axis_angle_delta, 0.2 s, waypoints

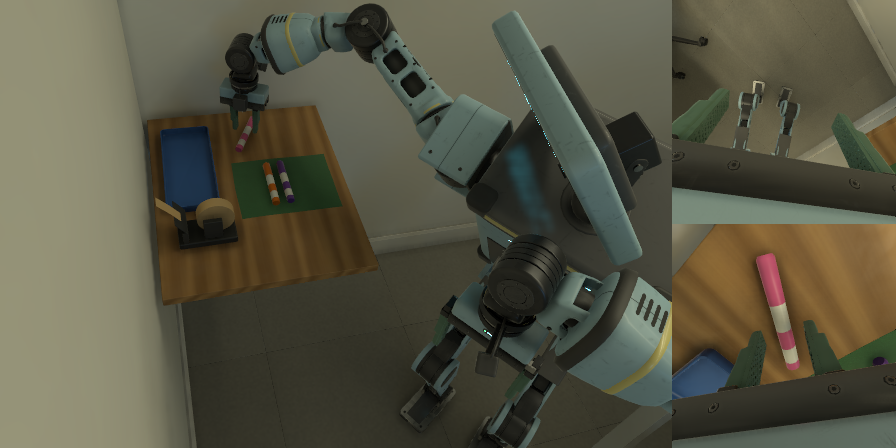R 113 -814 39, 1 1 -100, -50 87 0, 42. L 432 -7 267, 0 0 -100, 0 -100 0, 110. Base. Camera 891 35 963, -55 -37 -74, -64 76 10

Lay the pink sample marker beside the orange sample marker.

right position: -0.2 -0.3 -1.4; rotation: -1.00 0.07 0.00 0.7
left position: 0.0 0.0 0.0
base: 0.0 0.0 0.0
